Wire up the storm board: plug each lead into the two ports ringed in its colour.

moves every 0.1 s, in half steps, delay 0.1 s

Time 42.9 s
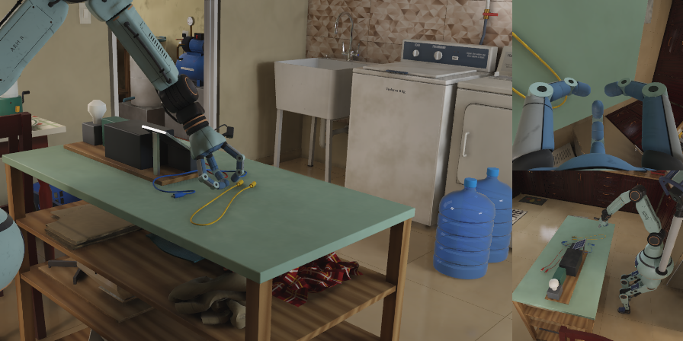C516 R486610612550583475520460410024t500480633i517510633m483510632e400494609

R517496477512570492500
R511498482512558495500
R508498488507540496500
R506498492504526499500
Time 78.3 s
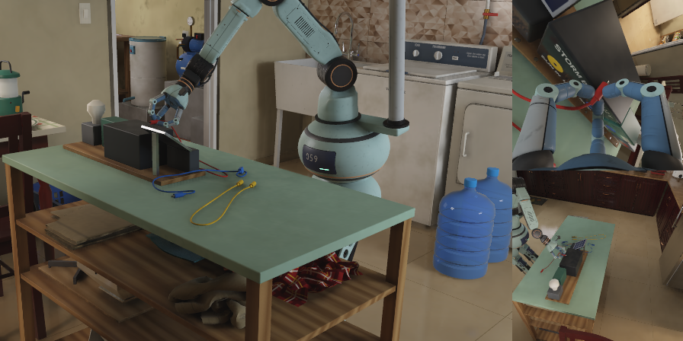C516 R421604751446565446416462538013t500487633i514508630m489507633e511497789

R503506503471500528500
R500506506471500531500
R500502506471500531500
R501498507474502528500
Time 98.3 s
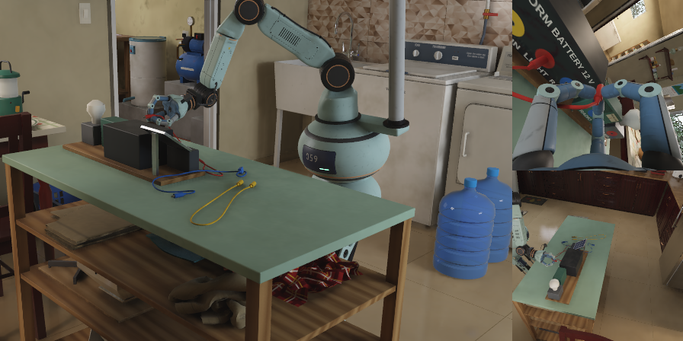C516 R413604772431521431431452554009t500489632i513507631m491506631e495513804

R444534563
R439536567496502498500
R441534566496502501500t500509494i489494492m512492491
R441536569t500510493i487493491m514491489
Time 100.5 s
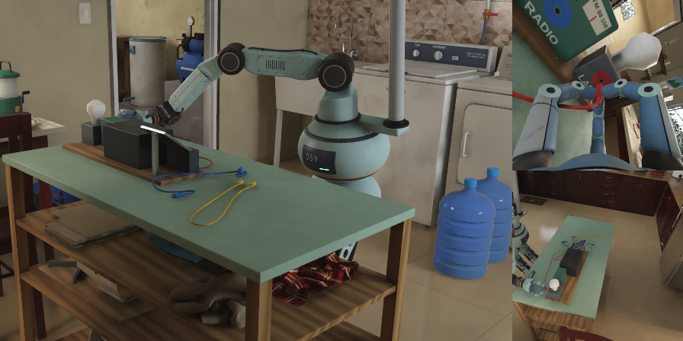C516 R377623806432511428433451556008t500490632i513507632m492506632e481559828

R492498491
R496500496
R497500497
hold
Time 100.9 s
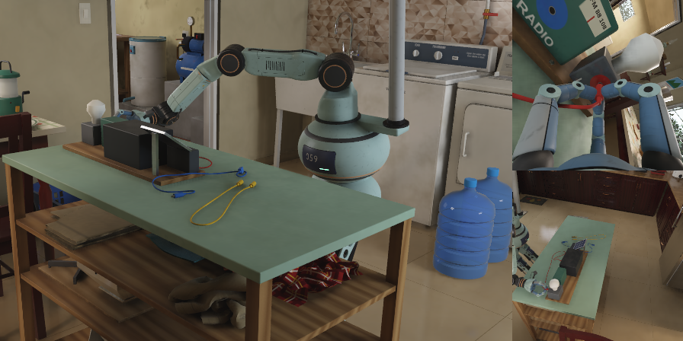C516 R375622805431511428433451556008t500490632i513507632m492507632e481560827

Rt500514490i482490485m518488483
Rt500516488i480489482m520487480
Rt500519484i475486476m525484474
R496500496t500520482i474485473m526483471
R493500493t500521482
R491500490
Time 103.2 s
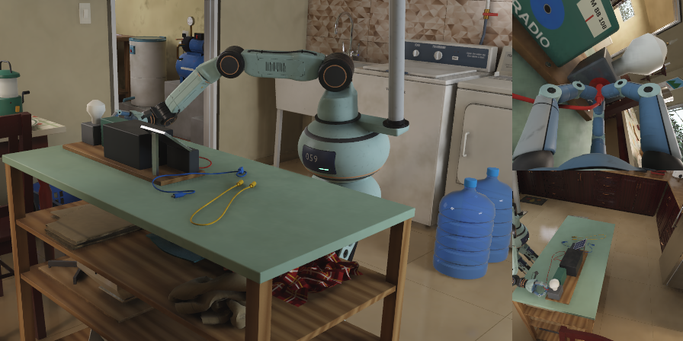C516 R373622803432511428433451556008t500490632i513507632m492507632e481562826

Rt500488501i506504501m489504501
R503500503t500487502i507505502m488506502
Rt500492501i507505502
Rt500498500i503502501m497502500
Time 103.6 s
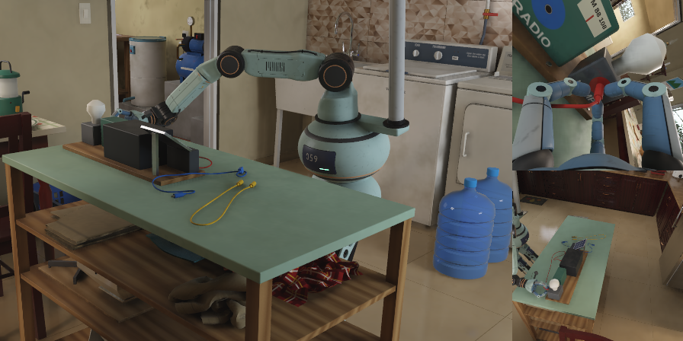C516 R374622803432511428433451556027t500478633i518510632m482510633e481561826

hold
R500494500i499499500
R501486501
R504474504
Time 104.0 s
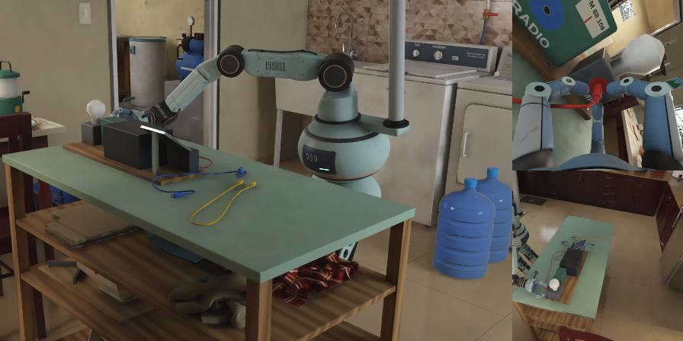C516 R374621803432511428433451556029t500478632i520511633m480511632e481561826

R505460506501500499500
R508450509507498493500
R515444514517498483500
R521442521529498469500
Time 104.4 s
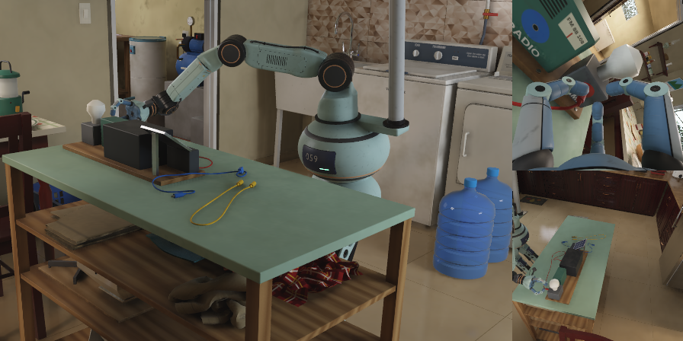C516 R375613805432517428431451554029t500478632i519511633m480511632e482551827

R529444527541498459500
R532444533548500455500
R527448537549502456500
R518458535539504466500
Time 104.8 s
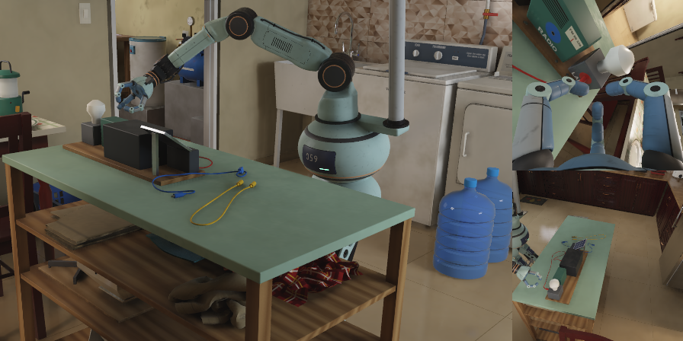C516 R382601812443555439418460540029t500478632i519511633m480511632e489527824

R511468528528504475500
R506484516518502484500
R502494506
hold
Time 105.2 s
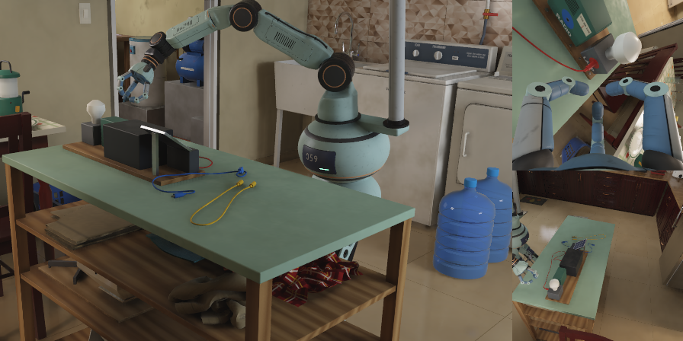C516 R385596817453574452412466535029t500478632i519511633m480511632e492520822

R500500500
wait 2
B500501499
B500506497
B499512495
B498519492
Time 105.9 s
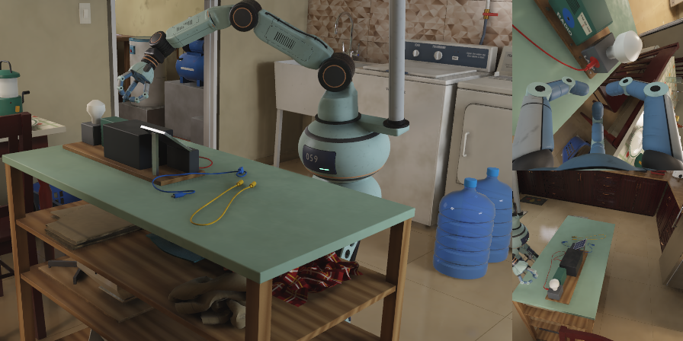C516 R385596818453574452412467535029t500478632i519511633m480511632e493520822

B498525489
B498529487
B498531486
B498533485
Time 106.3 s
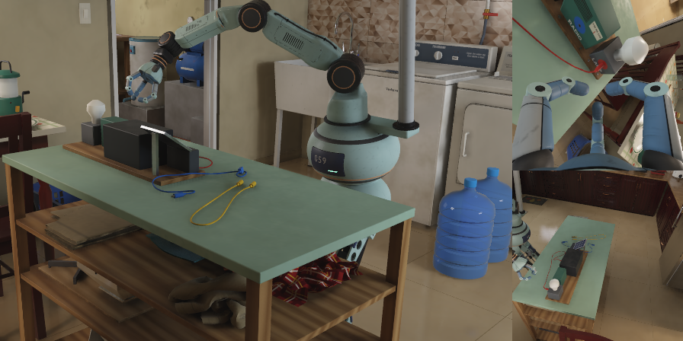C516 R394596817451574454414467538029t500478632i519511633m480511632e501520817

B498534485
B498533485
B498531486
B498527487
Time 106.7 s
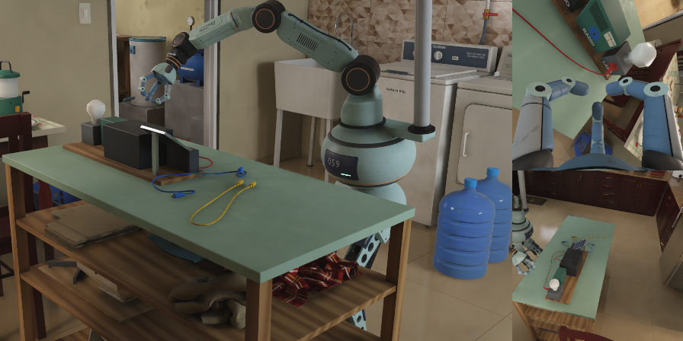C516 R406596815449574456415467542029t500478632i519511633m480511632e513520811

B498523489
B499517492
B499511495
hold
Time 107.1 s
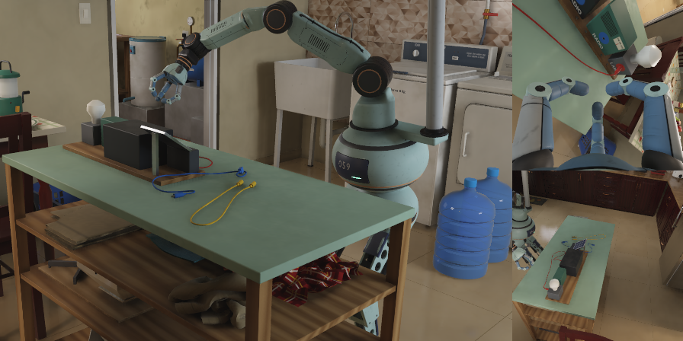C516 R415596814448574458417466544029t500478632i519511633m480511632e522520806

hold
hold
hold
hold
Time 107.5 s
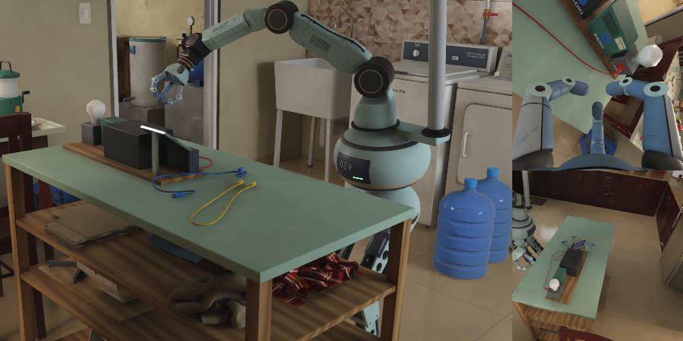C516 R416596814448574458417467545029t500478632i519511633m480511632e523520806

hold
hold
R503502492496508498500t500499500i501501500m499500500
R511504479490516495500
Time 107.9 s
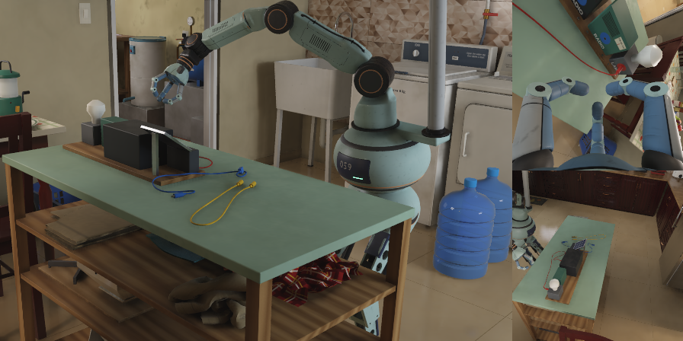C516 R416596814448574458417467545029t500478632i519511633m480511632e523520806

R518506463483530493500
R527510446478544490500
R541514432474556488500i501500500
R552518420473566484500
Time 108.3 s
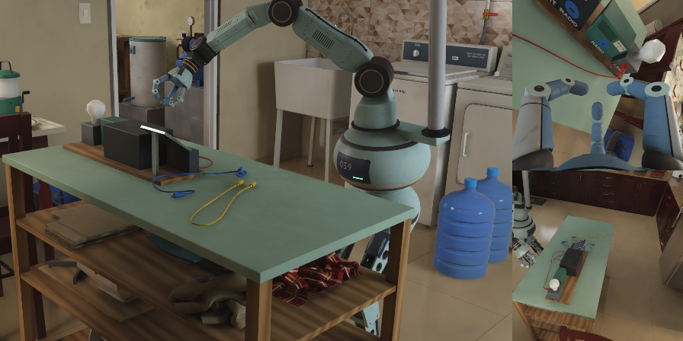C516 R420598806442572462428477566031t500477632i520512633m480511633e526512800

R562524413476570482500
R569528409481570482500
R574530408490564482500
R572530409495556483500
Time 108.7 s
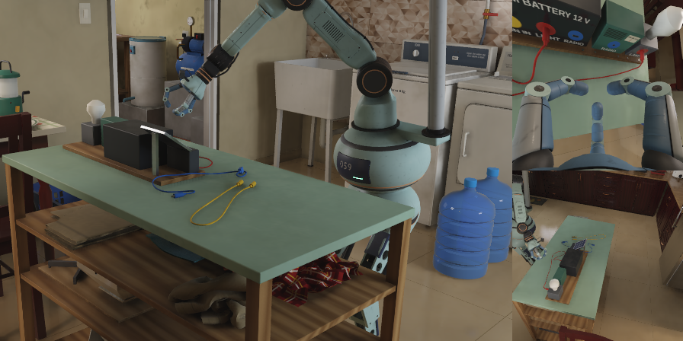C516 R432603788435574481470498595031t500477632i521512633m479511633e536498783

R552522435504532489500
R532514461510512494500
R521512476512500495500
R520510474512498495500
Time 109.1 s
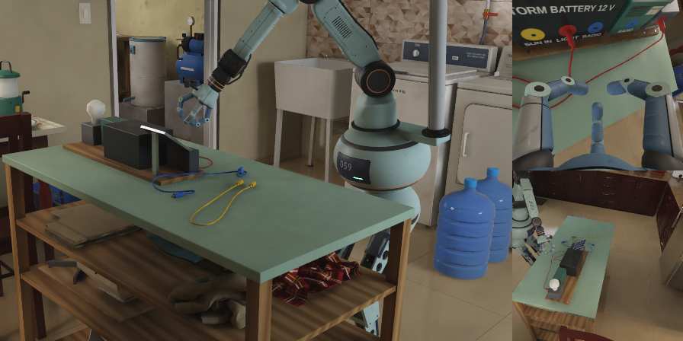C516 R444607775439579499497499600031t500477632i521511633m479511633e541494771

R519508473513498497500
R517508474511498498500
R518510476511498498500
R526512463511508498500
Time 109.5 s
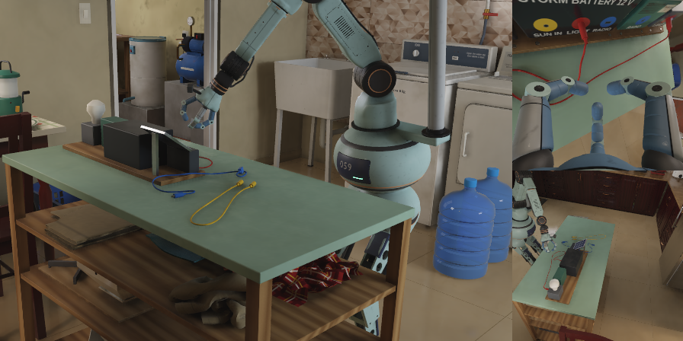C516 R448609769442581506495489599031t500477632i521511633m479511633e543493767

R545518433507532496500
R561522412503552495500
R570526404500564494500
R570528404499572496500
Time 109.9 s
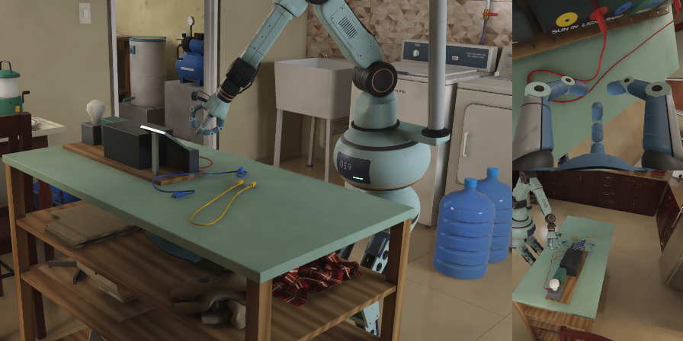C516 R458612756447582523516483597031t500477632i521512633m479511633e545495757

R571528405499576496500
R571528402498580494500
R570530404498580491500
R568530408498578489500
